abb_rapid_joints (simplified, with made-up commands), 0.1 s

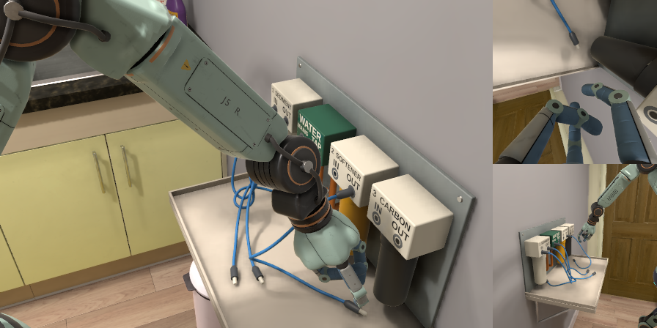R joints 0 21 111 -32 19 54, 542 -48 979, 40 -18 -90, 81 -39 44, 31, tips 0 28 102, 18 10 146, -19 10 146. Torso joints 285. Camera 270 -487 1564, 20 79 -58, 97 -26 -2
MoveAbsJ [0.4,20.9,111.3,-32.4,19.1,54.0], v10, fine, tool0;
g_MoveTo 31.1;
Set_thumb [0.0,28.0,101.9];
Set_index [18.5,10.2,146.1];
Set_middle [-18.9,10.5,146.1];
Set_torso [284.7];

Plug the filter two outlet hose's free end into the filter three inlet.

MoveAbsJ [-3.4,28.2,107.5,-46.3,21.3,77.1], v600, fine, tool0;
g_MoveTo 30.8;
Set_thumb [0.0,27.8,101.4];
Set_index [18.8,10.0,145.6];
Set_middle [-18.8,9.9,145.9];
